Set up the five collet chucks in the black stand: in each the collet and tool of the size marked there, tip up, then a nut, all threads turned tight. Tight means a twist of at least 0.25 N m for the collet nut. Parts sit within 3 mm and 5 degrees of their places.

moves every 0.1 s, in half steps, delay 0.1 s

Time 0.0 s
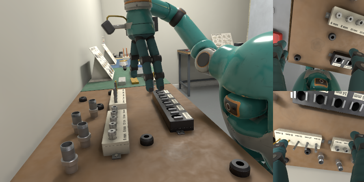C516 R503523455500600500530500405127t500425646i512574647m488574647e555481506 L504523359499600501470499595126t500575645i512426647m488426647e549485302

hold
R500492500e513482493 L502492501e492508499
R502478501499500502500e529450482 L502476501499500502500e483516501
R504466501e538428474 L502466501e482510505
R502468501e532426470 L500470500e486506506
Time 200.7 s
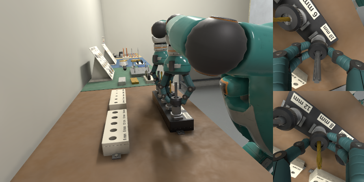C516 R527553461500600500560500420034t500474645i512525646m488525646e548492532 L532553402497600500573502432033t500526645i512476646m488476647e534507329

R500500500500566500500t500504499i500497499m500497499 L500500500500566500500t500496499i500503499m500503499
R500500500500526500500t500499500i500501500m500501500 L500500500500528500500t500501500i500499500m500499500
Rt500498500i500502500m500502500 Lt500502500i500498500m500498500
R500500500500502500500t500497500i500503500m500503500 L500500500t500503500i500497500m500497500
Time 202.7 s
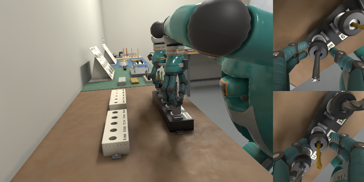C516 R527553460501600500572499570045t500469645i512530646m488531647e546496532 L532553402500600497557503582045t500532645i512469647m488469647e535500330

R501500498498390499500 L498500499499392502500e508480496
R502500501500392500500e498502499 L498500499499390502500
R502500501500392500500 L498500499499390502500
R500500500498392499500 L500500500499392502500
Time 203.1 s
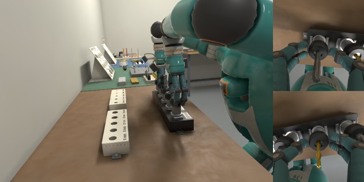C516 R527553460501600501486499599045t500469645i512530646m488531647e545498532 L532553402502600498467502595045t500532645i512469647m488469647e537494329

R500502500498392499500 L500500500499392502500e509478497
R500500500500390500500 L500498500499392502500
R502498501499388502500e498506499 L499498497499390502500
R500500500498390499500 L499502497500390500500
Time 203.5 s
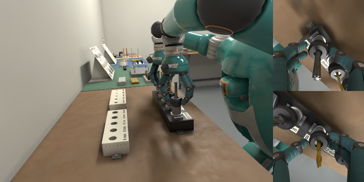C516 R527553460501600501417500556045t500469645i512530646m488531647e544500532 L532553402502600500408502540045t500532645i512469647m488469647e539490328

R499500502500392500500 L500500500501390503500e514474496
R499500502500392500500e498506499 L500500500499392502500
R502500501500390500500 L501498498499390502500
R500500500498390499500t500504500i500497500m500496500 L501500498501390503500t500496500i500504500m500505500
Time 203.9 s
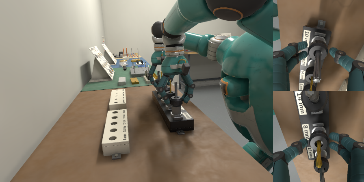C516 R527553461500600501403500477045t500469645i512530646m488531647e544502532 L532553402500600502409501459045t500532645i512469647m488469647e542484328

R500500500498390499500i500496500m500495500e499510502 L501502498500390500500t500495500i500505500
R499500502500398500500t500504500i500496500m500495500 L500500500500398500500i500505500m500505500
R499500502500436500500t500504500i500496500m500495500 L502498501499436502500t500495500i500505500m500501500
R500500500500478500500t500499500i500496500m500495500 Lt500495500i500499500
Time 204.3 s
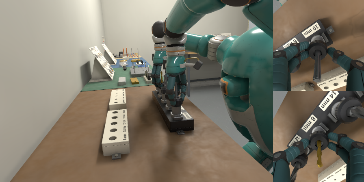C516 R527553461500600500438500422038t500472645i512527646m488526647e544504533 L532553402499600502453501412037t500527645i512474647m488473647e544480328

Rt500503499i500498499m500498499 Lt500497499i500502499m500503499
Rt500509498i500495499m500494498 Lt500492497i500507498m500509498
R500500500500508500500t500515496i500491498m500490497 L499500502501508498500t500488496i500511497m500512497
R500500500500546500500t500515496i500490498 L499500502501546498500t500490497i500509498m500510498e497508497
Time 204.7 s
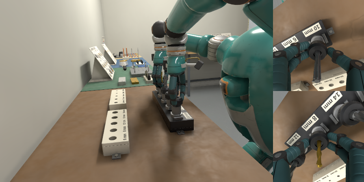C516 R527553461500600500440500420035t500474645i512526646m488525646e544504533 L532553402499600502456501410034t500526645i512474646m488474647e544480328

R501500498500588500500t500515495i500489497m500488496e504488501 L498500499502586501500i500507498m500508498
R501500498500606500500m500488497 L498500499502604501500m500507498
R501500498500608500500 L499500502500608500500
R500500500500610500500e503488497 L499500502500610500500
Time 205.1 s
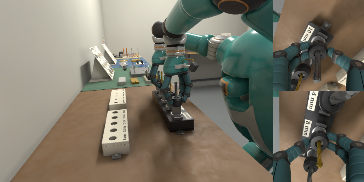C516 R527553461500600501402500482033t500475645i512525646m488524646e544502532 L532553402500600502407501464034t500526645i512475646m488475646e542485327

R500500500500608500500 L499500502501608498500
R498500499500610500500 L501500503501610498500t500489497i500508498m500509498e490520499
R498500499500608500500 L501500503500610500500t500490497i500507498m500507498
R498500499500608500500 L502500501502610501500t500489497i500508498m500509498
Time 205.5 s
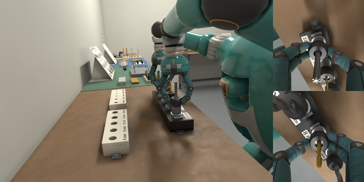C516 R527553460501600500420500561033t500475645i512525646m488524646e545500532 L531553402502600501411501545034t500526645i512475646m488475647e539490327

R500500500500608500500e506488502 L502500501501608498500t500487496i500509498m500510497
R500500500500610500500 L502500501501608498500t500486495i500510497m500511497
R498500499500610500500 L502500501500610500500e492516504
R497500501500610500500 L502500501500610500500
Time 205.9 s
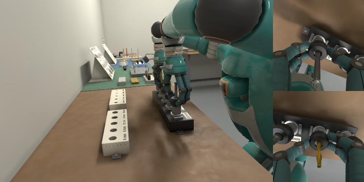C516 R527553460501600500491500600033t500475645i512525646m488524646e545498532 L532553402502600500473501596033t500526645i512476646m488475646e537495328

R499500502502608501500 L503500499500608500500
R499500502502608501500e504488499 L503500499501608498500
R499500502500610500500 L503500499501608498500
R499500502500610500500 L503500499500610500500e496512499
